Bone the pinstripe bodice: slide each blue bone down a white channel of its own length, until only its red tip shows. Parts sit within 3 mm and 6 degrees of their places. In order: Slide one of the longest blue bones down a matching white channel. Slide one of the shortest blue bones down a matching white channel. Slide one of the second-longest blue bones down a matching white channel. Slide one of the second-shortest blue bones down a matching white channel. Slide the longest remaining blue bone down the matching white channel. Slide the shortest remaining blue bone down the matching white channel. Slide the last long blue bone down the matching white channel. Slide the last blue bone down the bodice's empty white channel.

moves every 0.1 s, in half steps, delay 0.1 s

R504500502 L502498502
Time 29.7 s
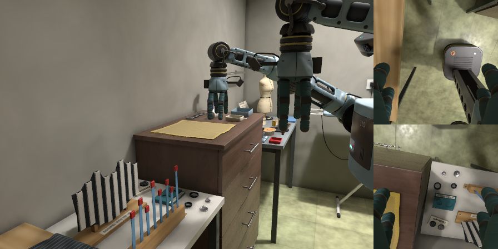C512 R527541495500600500472500404111t519434631i519566631m481566631r481434631e599510505 L552526388500600500528500596112t519566631i519434631m481434631r481566631e609497342

R504496502 L502496502
R504486502e498490498 L502486502e498486502
R504472502e500474500 L504472502e498472500
R506456500e500456502 L504454502e498456500
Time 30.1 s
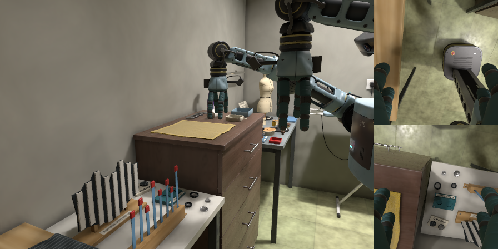C512 R527540495500600500472500404111t519434631i519566631m481566631r481434631e599511504 L552525388500600500528500596112t519566631i519434631m481434631r481566631e609496342

R506442502e496452492 L504440502e498444502
R504430502e492456482 L504430500e498438506
R504430502e492454482 L502430500e498436506
R504434500e494452486 L502434502e498438504
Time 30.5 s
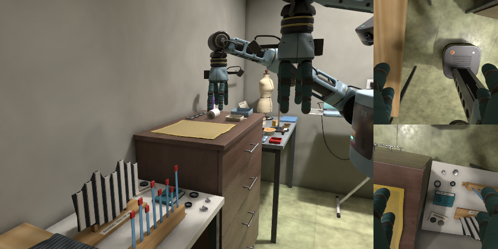C512 R527531495500600500472500404111t519434631i519566631m481566631r481434631e599503504 L552516388500600500528500596112t519566631i519434631m481434631r481566631e609489343

R504438500e496448492 L502436502e498440504
R504440502e498446496 L504438502e498440502
R504440502e498444500 L504438502e498440502
R504442502e500440502 L504440502e498440500
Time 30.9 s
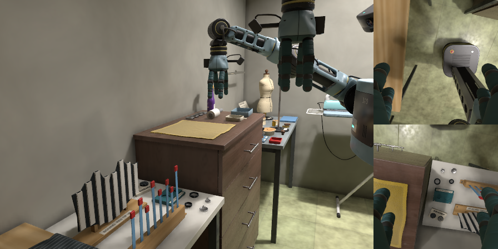C512 R527521495500600500472500404111t519434631i519566631m481566631r481434631e598495502 L552506388500600500528500596112t519566631i519434631m481434631r481566631e609479343

R504440502e500440500 L504438502e498438502
R504438502e500440500 L504438502e498438502
R506438502e500440500 L504438502e498438502
R506440502e500442500 L504440502e498440502
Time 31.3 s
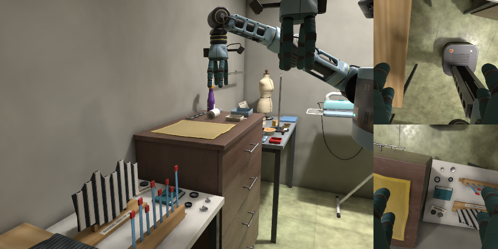C512 R527511495500600500472500404111t519434631i519566631m481566631r481434631e598486503 L552497388500600500528500596112t519566631i519434631m481434631r481566631e609470343

R506442502e500442500 L502440502e498440502
R504448502e502438508 L502446502e498444500
R504460502e504440516 L502458500e498450496
R504476502
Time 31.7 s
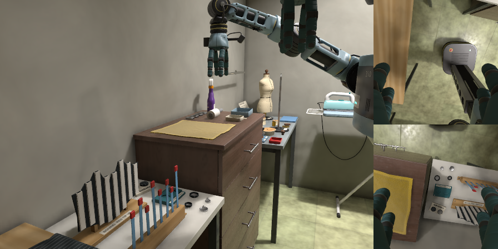C512 R527503495501600500472500404111t519434631i519566631m481566631r481434631e598476503 L552488388500600500528500596112t519566631i519434631m481434631r481566631e609461343

L504488502
hold
hold
hold
L504496500
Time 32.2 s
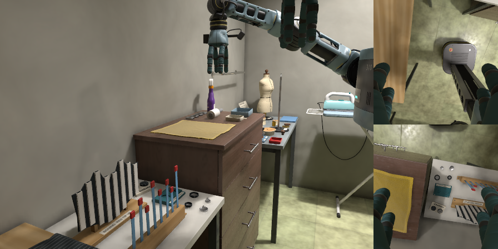C512 R527501495501600500472500404111t519434631i519566631m481566631r481434631e599471505 L552486388500600500528500596112t519566631i519434631m481434631r481566631e609457342

R506498502 L504498492502498502500
R506498502 L504502480506494502500
L504508462512488502500e516528468
L505518444518482502500e522544454
L505530434526480500500e525562442
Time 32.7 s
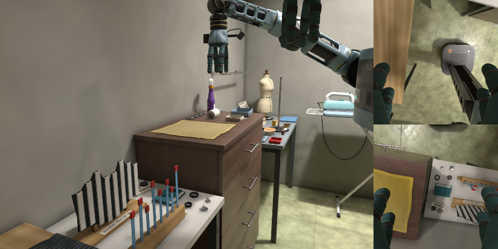C512 R527501495501600500472500404111t519434631i519566631m481566631r481434631e599471505 L552486385499600503526497597112t519566631i519434631m481434631r481566631e610459340

L505544432532480498500e523582434
L503560442538482496500e515602432
L502576462540488494500e499620436
L498586494542496492500e479632446
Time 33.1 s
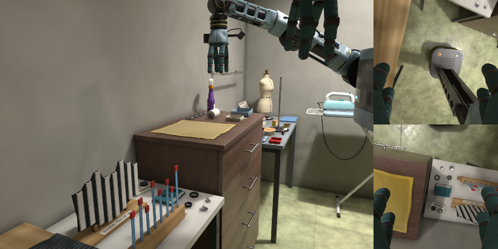C512 R527501495500600500472500404111t519434631i519566631m481566631r481434631e599471505 L553492375499598519515481597112t519566631i519434631m481434631r481566631e614470330

L494592534542508492500e456638462
L493588574536522492500e426636483
L493584612528538494500
Re498502496 L497576642516558500500e376608531
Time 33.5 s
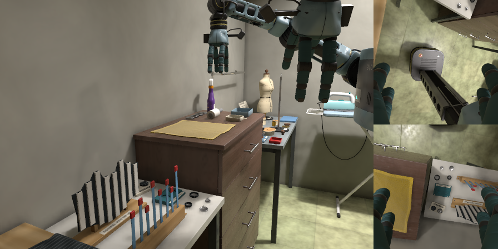C512 R527501495500600500472500404111t519434631i519566631m481566631r481434631e599471505 L551508378505590543516457589112t519566631i519434631m481434631r481566631e606496322

L502568660504574510500e361582553
Re500500500 L512556668492586520500e357544578
Re498502500 L522544666480590528500e361508593
Re496508498 L532536652472588534500e377478599
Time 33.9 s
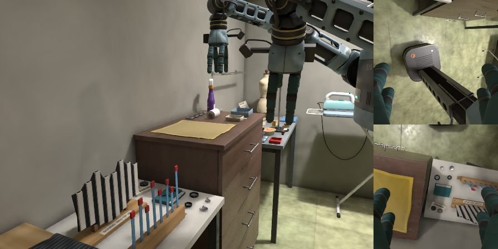C512 R527501495501600500472501404111t519434631i519566631m481566631r481434631e599470505 L551518399516589543544455578112t519566631i519434631m481434631r481566631e590506329

L535528630466582536500e397458599
L533524604464572536500e419442595
L529518580464562534500e439434587
L523514558468550532500e457440572
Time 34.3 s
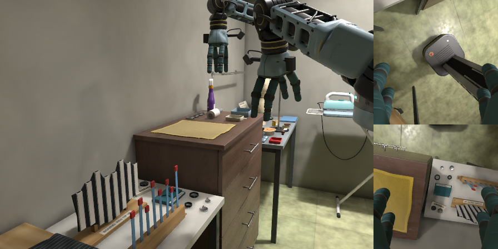C512 R527501495500600500472500404111t519434631i519566631m481566631r481434631e599471505 L555523420515597520581477554112t519566631i519434631m481434631r481566631e572502344

L516510538474536526500e473450556
L512508524482524518500e482468540
Le492480522
L504500506494506506500
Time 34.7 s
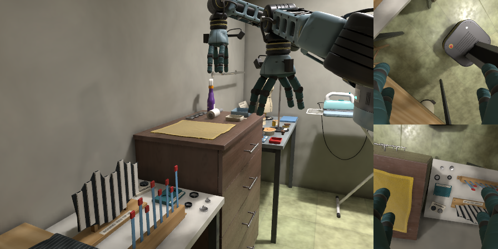C512 R527501495500600500472500404111t519434631i519566631m481566631r481434631e599471505 L558525427502600502593497536112t519566631i519434631m481434631r481566631e566493354

L502500502498502502500
hold
hold
hold
hold
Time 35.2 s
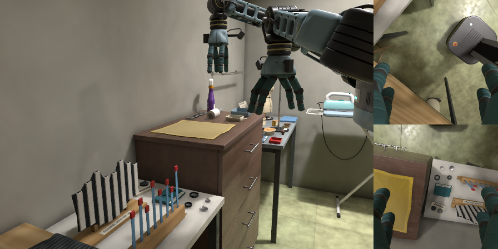C512 R527501495500600500472500404111t519434631i519566631m481566631r481434631e599471505 L558526428500600500594500534112t519566631i519434631m481434631r481566631e566492355

L504498502
L506496502
hold
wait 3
B503502499
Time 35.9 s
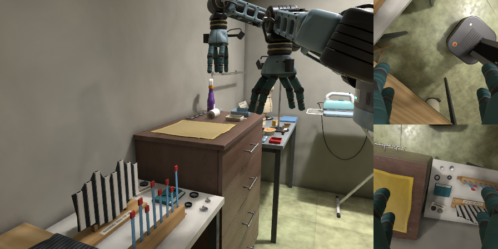C512 R527501495500600500472500404111t519434631i519566631m481566631r481434631e599471505 L558525428500600500594500534112t519566631i519434631m481434631r481566631e566492355

B510507496
B518513493
B527519490
B534524488
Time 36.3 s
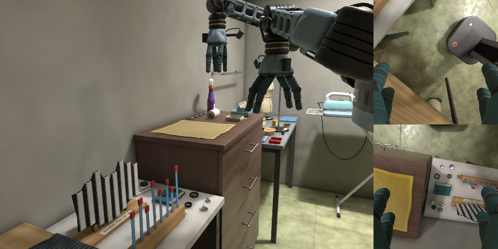C512 R525500496500600500471500404111t519434631i519566631m481566631r481434631e595471504 L555525428500600500595500533112t519566631i519434631m481434631r481566631e561492355

B541528485
B546531483
B551534481
B554537480
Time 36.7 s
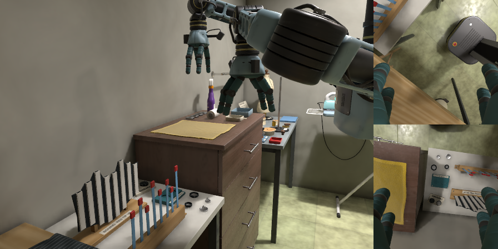C512 R507501494500600500467500406111t519434631i519566631m481566631r481434631e579471500 L534526426500600500596500529112t519566631i519434631m481434631r481566631e538492353

B556538480
B556538480
B554537480
B552535481
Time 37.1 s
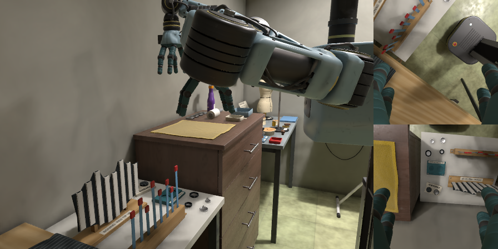C512 R483501495501600500461500408111t519434631i519566631m481566631r481434631e556471497 L507526425500600500597500523112t519566631i519434631m481434631r481566631e506492352

B548533482
B543530484
B537526486
B530521489
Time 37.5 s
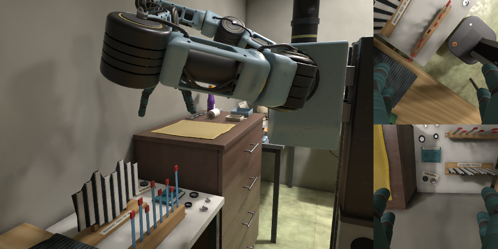C512 R462501497501600500456500410111t519434631i519566631m481566631r481434631e535471495 L482526425501600500598500518112t519566631i519434631m481434631r481566631e478492352

B523515492
B514510495
hold
hold
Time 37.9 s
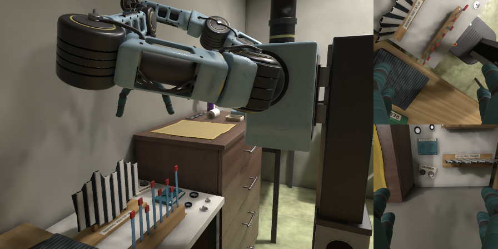C512 R451501498501600500454501411111t519434631i519566631m481566631r481434631e525470495 L470526426501600500599499515112t519566631i519434631m481434631r481566631e464492353

hold
R515508515 L508506509500506500500t500488500i500512500m500512500r500488500 B501500500
R517518535 L506516517500512500500
R529526561 L510526527500516500500t500489500i500511500m500511500r500489500
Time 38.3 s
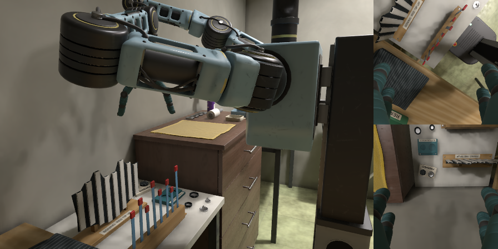C512 R453500498500600500454500411111t519434631i519566631m481566631r481434631e525470495 L471525426500600500599500515111t519563632i519436631m481436631r481564631e464492353

R543528579 L517528533500518500500t500489499i500511499m500511499r500490499
R555530589 L526530536500520500500t500489500i500511500m500511500r500489500
R560530592 L526530536500520500500t500489500i500511500m500511500r500489500
R556534595 L524532536500520500500t500488500i500512500m500512500r500488500
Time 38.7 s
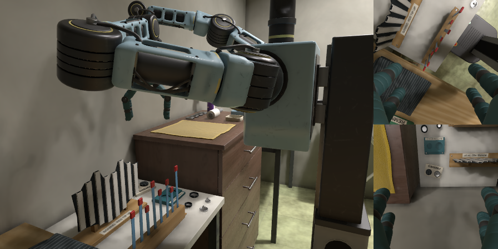C512 R457505509501600500454501411111t519434631i519566631m481566631r481434631e533466507 L472530430500600500600500506080t519547631i519451631m481451631r481549631e462493357

R552536594 L519532535500520500500t500488500i500511500m500511500r500489500
R546534586e541516561 L519534535500520500500t500488500i500511500m500511500r500489500
R541528573e533518552 L520532537502520502500t500488500i500512500m500512500r500488500
R534520556e524516538 L522532536502518502500t500493500i500512500m500512500r500488500
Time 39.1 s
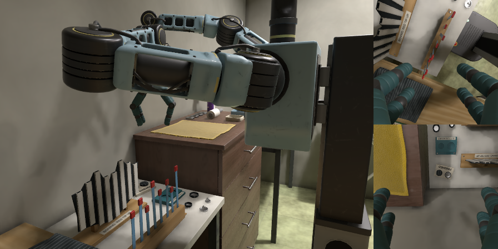C512 R465510523500600500454500411111t519434631i519566631m481566631r481434631e541466518 L475535436501600499600499495052t519532631i519464631m481464631r481536631e461495363

R526514540 L523532534502520500500t500495500i500507500m500507500r500493500
R515508523 L521532534500520500500t500497500i500506500m500506500r500494500
R508504511 L521532532500520500500t500496499i500505499m500505499r500495499
L519534533500520500500t500491497i500513496m500513496r500487496
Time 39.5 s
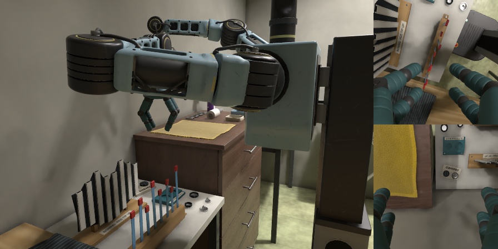C512 R469513531500600500454500411111t519434631i519566631m481566631r481434631e545468523 L478540442500600500599500484034t519524631i519475631m481475631r481526631e460497369

L521534532502520500500t500499500i500501500m500501500r500498500
L519534533502520500500t500502501
L521536532502520502500
L521536531500518502500
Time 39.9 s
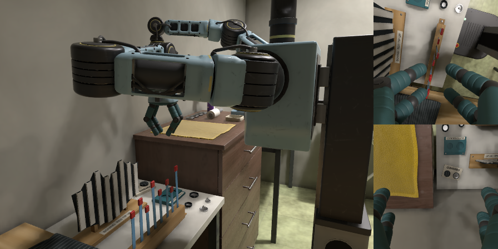C512 R469513532500600500454500411111t519434631i519566631m481566631r481434631e545468523 L481545447500600500597500474025t519521631i519480630m481480630r481520631e459499375

L518536529500518502500i500499500m500499500
L515534525500520500500r500501500
L515532522502520500500
L511524514502520500500
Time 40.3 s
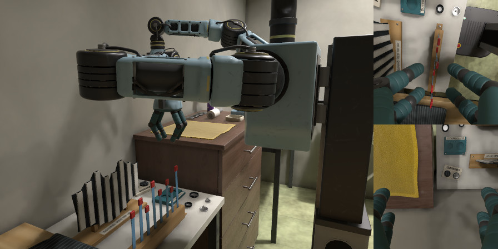C512 R469513532500600500454500411111t519434631i519566631m481566631r481434631e545468523 L484551452500600499593500464029t519522631i519477631m481477631r481522631e459501380

L508518509502518500500
L505510505500514500500
hold
hold
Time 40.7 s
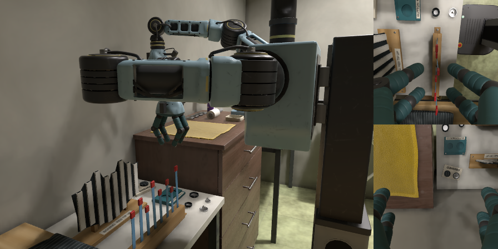C512 R469513532500600500454500411111t519434631i519566631m481566631r481434631e545468523 L485554454500600500589500455029t519522631i519477631m481477631r481522631e459503382

hold
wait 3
R503498495 L501498496e499496494
R505498495 L501500494e498496492
Le499496494
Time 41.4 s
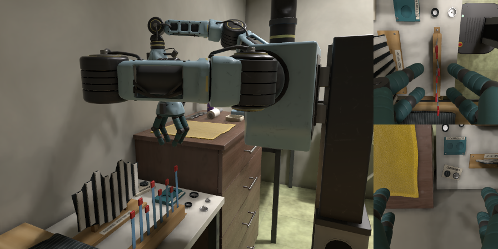C512 R469513532500600500454500411111t519434631i519566631m481566631r481434631e545468523 L485555455500600500589500454029t519522631i519477631m481477631r481522631e460503383

hold
R504498497
hold
hold
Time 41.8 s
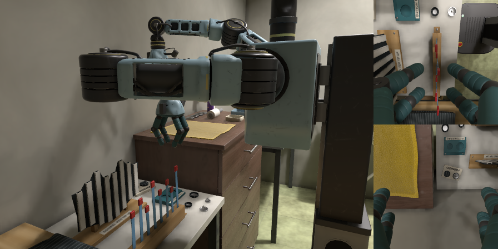C512 R470513531500600500454500411111t519434631i519566631m481566631r481434631e546467524 L485555454500600500589500454029t519522631i519477631m481477631r481522631e459502382

L504522501
L507548503
L509578504
L509594502
L506596501
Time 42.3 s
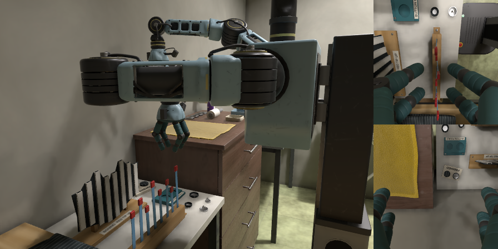C512 R470513531500600500454500411111t519434631i519566631m481566631r481434631e546467524 L485561455500600499589500454029t519522631i519477631m481477631r481522631e460505383

L506586499
L504566499
L504548497e500514500
L502528498e500506500
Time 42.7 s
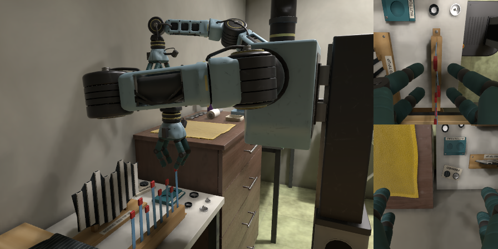C512 R470513531500600500454500411111t519434631i519566631m481566631r481434631e546467524 L486574455500600499589500454029t519522631i519477631m481477631r481522631e460512384

hold
hold
hold
hold
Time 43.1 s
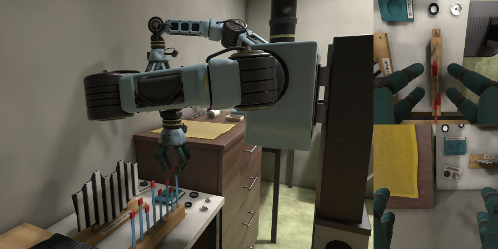C512 R470513531500600500454500411111t519434631i519566631m481566631r481434631e546467524 L486578455500600500589500454029t519522631i519477631m481477631r481522631e460513384

Lt500492500i500507500
Lt500487500i500508501
Li500509501
Li500509500
hold
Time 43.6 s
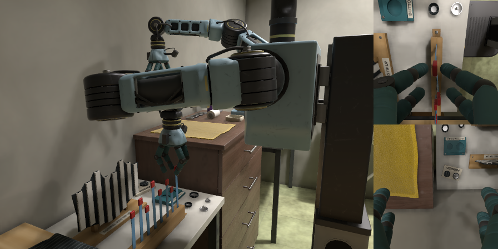C512 R470513531500600500454500411111t519434631i519566631m481566631r481434631e546467524 L486578455500600500589500454011t519511631i519484632m481477631r481522631e460513384

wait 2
Li500503499
Li500504498
Li500505498
Lt500498499i500505498
hold
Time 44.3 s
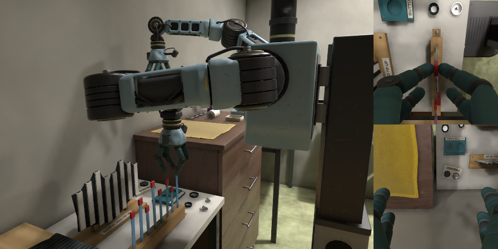C512 R470513531500600500454500411111t519434631i519566631m481566631r481434631e546467524 L486578455500600500589500454004t519510631i519491631m481477631r481522631e460513384

Lt500497499i500504498
hold
L502494500
L502466500
L500430500
L494394499
L484370501
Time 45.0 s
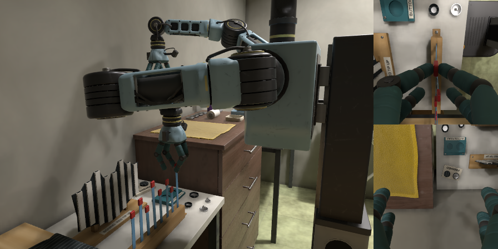C512 R470513531500600500454500411111t519434631i519566631m481566631r481434631e546467524 L486574455500600500589500454003t519509631i519491631m481477631r481522631e460511384

L467360501
L449358498
L428364496500500500500e502438481
L411372496
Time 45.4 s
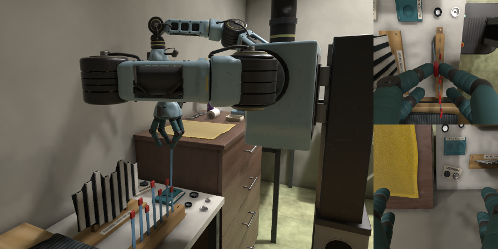C512 R470513531500600500454500411111t519434631i519566631m481566631r481434631e546467524 L482554455500600500589500454003t519510631i519491631m481477631r481522631e459503382

L397382496
L387394498
L378408504
L371424510
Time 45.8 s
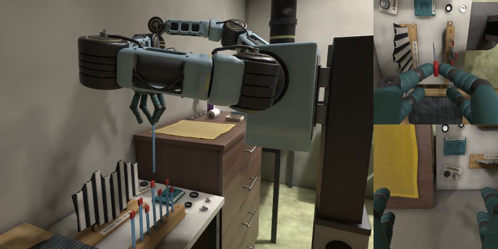C512 R470513531500600500454500411111t519434631i519566631m481566631r481434631e546468523 L467535455500600500589500454003t519510631i519491631m481477631r481522631e460495380

L377446517
L390466520
L414484520
L440494516
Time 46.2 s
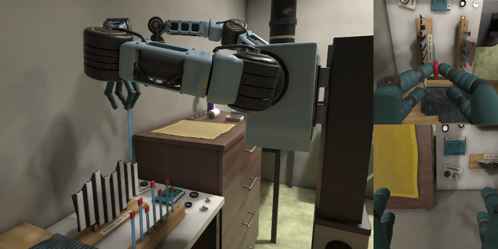C512 R470513531500600500454500411111t519434631i519566631m481566631r481434631e546468523 L448525458501600500589499454003t519510631i519491631m481477631r481522631e462491385

L466500511
hold
hold
hold
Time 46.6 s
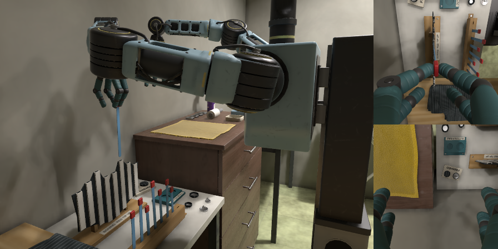C512 R470513531500600500454500411111t519434631i519566631m481566631r481434631e546468523 L440525460501600500589499454003t519510631i519491631m481477631r481522631e463491390

L500500498
hold
L502500498
L504504497
L507506496
